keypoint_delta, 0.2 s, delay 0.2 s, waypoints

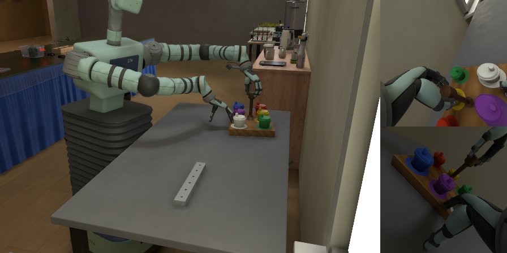R 148 532 1512, 3 100 -1, 99 -3 -10, 81, tips 13 -10 103, 18 89 104, 4 90 105. L 293 411 1542, 0 100 -1, -69 0 72, 30, tips 14 -17 105, 21 -59 105, 5 -60 105. Base. Camera 575, 0 35 94, 100 0 0

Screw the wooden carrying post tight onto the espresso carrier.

R503508499493496501493502502t500500500i500500500m499498502 L502502500496501503502501496t500503500i500498500m500498500 B500500500
